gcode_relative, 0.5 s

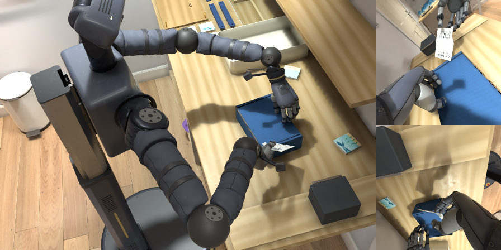R 432 -292 938, 83 45 -33, -34 -6 -94, 20, tips 15 29 124, 21 62 126, 4 67 125, -13 63 122, -28 65 109. L 574 -146 877, 0 1 -100, 7 100 1, 35, tips 15 -22 124, 21 -73 125, 4 -72 126, -13 -71 122, -27 -74 109. Base. Camera -60 -965 2030, 21 63 -75, 88 -45 -13

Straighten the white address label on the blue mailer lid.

T1 G91 G1 X-1.2 Y0.6 Z-9.2 A0.0 B0.0 C0.0 S10.3
T1 M100 (thumb) 0.2 5.5 0.0
T1 M100 (index) 0.0 -8.1 -0.3
T1 M100 (ring) -0.1 -10.5 0.2
T1 M100 (little) 0.2 -10.9 0.1
T2 G91 G1 X7.5 Y63.5 Z22.4 A0.0 B-0.1 C0.4 S34.7
